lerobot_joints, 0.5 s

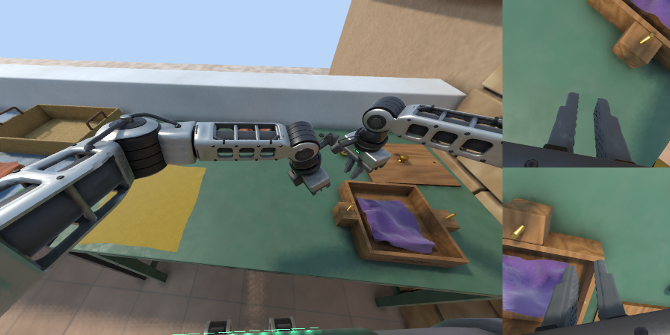R joints 76 61 -87 101 74 -85 -68, 449 -330 146, 5 -13 -99, 94 33 0, 18. L joints 77 -5 -93 82 70 -63 19, 398 -188 149, 13 -39 -91, -94 -33 0, 18. Torso joints 477. Base. Head -2 48. Camera 119 -3 549, 67 -2 -74, -4 -100 0
{"right_j1.pos": 76.4, "right_j2.pos": 60.7, "right_j3.pos": -87.0, "right_j4.pos": 100.7, "right_j5.pos": 74.2, "right_j6.pos": -85.3, "right_j7.pos": -68.2, "right_grip.pos": 16, "left_j1.pos": 77.1, "left_j2.pos": -4.5, "left_j3.pos": -93.2, "left_j4.pos": 82.0, "left_j5.pos": 70.0, "left_j6.pos": -63.0, "left_j7.pos": 18.7, "left_grip.pos": 16, "t1.pos": 477.4, "forward.pos": 0.0, "left.pos": 0.0, "turn_left.pos": 0.0, "pan.pos": -2.0, "tilt.pos": 48.1}

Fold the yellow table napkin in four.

{"right_j1.pos": 76.4, "right_j2.pos": 61.1, "right_j3.pos": -86.9, "right_j4.pos": 101.4, "right_j5.pos": 74.2, "right_j6.pos": -85.4, "right_j7.pos": -67.9, "right_grip.pos": 16, "left_j1.pos": 77.2, "left_j2.pos": -4.5, "left_j3.pos": -93.3, "left_j4.pos": 82.6, "left_j5.pos": 69.8, "left_j6.pos": -63.1, "left_j7.pos": 19.2, "left_grip.pos": 16, "t1.pos": 477.4, "forward.pos": 83.0, "left.pos": 1.1, "turn_left.pos": 1.5, "pan.pos": -2.0, "tilt.pos": 48.1}
